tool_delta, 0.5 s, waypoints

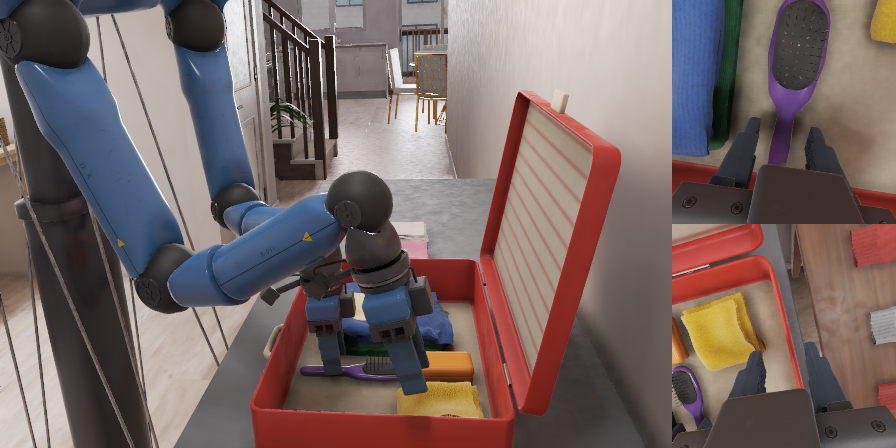R 78 413 639, 27 96 -5, -18 1 -98, 42. L -25 536 879, 10 99 -2, -11 -1 -99, 48. Base. Camera 574, -1 32 95, 100 4 0

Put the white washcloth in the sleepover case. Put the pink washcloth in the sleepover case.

R482453495499500499514 L535467423498512504507 B500500500
